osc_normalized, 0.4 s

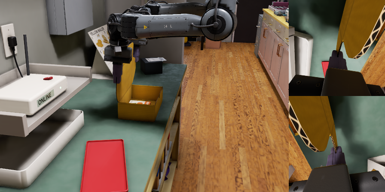R 406 -159 987, 8 0 -100, 100 -2 8, 2. L 399 159 987, 7 0 -100, -99 -7 -7, 2. Base. Camera 62 1231 1350, 20 -91 -36, -98 -21 0

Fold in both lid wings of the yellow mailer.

[-0.225, 0.057, -0.019, 0.089, -0.037, -0.847, 1.00, -0.227, -0.070, -0.019, -0.072, -0.043, 0.848, 0.99, 0.000, 0.000, 0.000]
